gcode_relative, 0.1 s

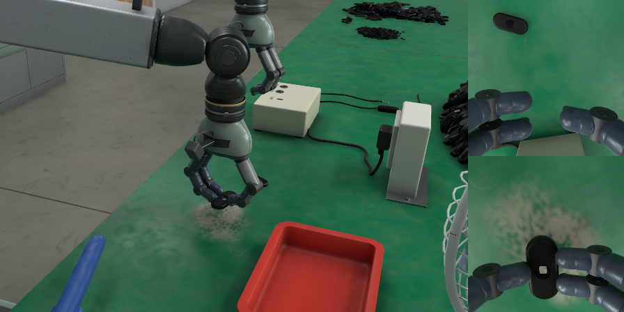R 651 88 32, 0 1 -100, -97 25 0, 18, tips 0 -20 130, 12 15 131, -12 15 131. L 620 310 141, 4 -2 -100, -96 26 -4, 20, tips 0 19 129, 12 -18 131, -12 -18 131. Camera 891 -609 475, -27 85 -44, 95 32 4

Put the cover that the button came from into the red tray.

T1 G91 G1 X0.0 Y0.0 Z0.0 A0.0 B0.0 C0.0 S3.6
T2 G91 G1 X0.0 Y0.0 Z0.0 A0.0 B0.0 C0.0 S20.4
